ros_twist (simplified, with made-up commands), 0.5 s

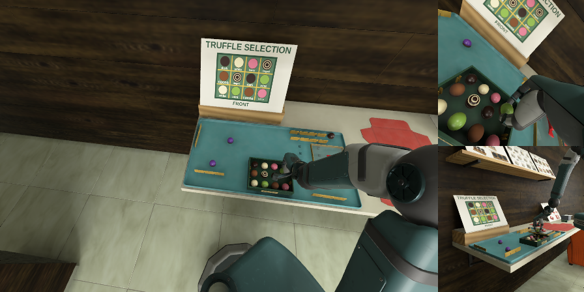R 388 338 86, 0 1 -100, 73 69 0, 13, tips 15 27 124, 15 66 125, 7 44 65. Base. Head 55 58. Camera -20 229 797, 30 43 -85, 82 -57 0

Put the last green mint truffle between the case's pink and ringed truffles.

twist: {linear: {x: 0.022, y: -0.024, z: -0.010}, angular: {x: 0.01, y: 0.01, z: -0.07}}
gripper: {position: 0.000}
thumb: {thumb_x: 0.000, thumb_y: 0.000, thumb_z: 0.000}
index: {index_x: 0.000, index_y: 0.000, index_z: 0.000}
middle: {middle_x: 0.000, middle_y: 0.000, middle_z: 0.000}
cmd_vel: {linear: {x: 0.000, y: 0.000}, angular: {z: 0.000}}
head: {pan: 0.00, tilt: 0.00}
